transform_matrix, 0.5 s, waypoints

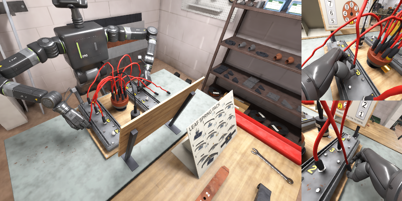R 461 -249 77, -3 35 -94, 99 11 1, 16, tips 15 25 124, 15 70 125, 6 43 74, -10 40 66, -21 39 60. L 413 167 115, -10 -69 -72, -99 17 -2, 6, tips 15 -32 124, 16 -62 126, 7 -45 62, -11 -43 56, -22 -42 51. Base. Camera 1071 -338 764, -52 51 -68, 66 75 5
right matrix: -0.102 0.994 -0.031 0.461 0.931 0.107 0.348 -0.249 0.349 0.007 -0.937 0.077; gripper: 0.016; thumb: 0.015 0.025 0.124; index: 0.015 0.070 0.125; middle: 0.006 0.043 0.074; ring: -0.010 0.040 0.066; little: -0.021 0.039 0.060
left matrix: -0.136 -0.985 -0.105 0.413 -0.708 0.171 -0.685 0.167 0.693 -0.019 -0.721 0.115; gripper: 0.006; thumb: 0.015 -0.032 0.124; index: 0.016 -0.062 0.126; middle: 0.007 -0.045 0.062; ring: -0.011 -0.043 0.056; little: -0.022 -0.042 0.051
base: 0.000 0.000 0.000

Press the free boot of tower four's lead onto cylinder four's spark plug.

right matrix: -0.102 0.994 -0.031 0.460 0.931 0.107 0.348 -0.243 0.349 0.007 -0.937 0.074; gripper: 0.008; thumb: 0.015 0.031 0.124; index: 0.015 0.063 0.125; middle: 0.006 0.043 0.075; ring: -0.010 0.041 0.066
left matrix: -0.127 -0.988 -0.090 0.416 -0.753 0.155 -0.640 0.219 0.646 -0.013 -0.763 0.145; gripper: 0.017; thumb: 0.015 -0.025 0.124; index: 0.016 -0.069 0.126; middle: 0.006 -0.044 0.072; ring: -0.009 -0.039 0.063; little: -0.022 -0.041 0.057
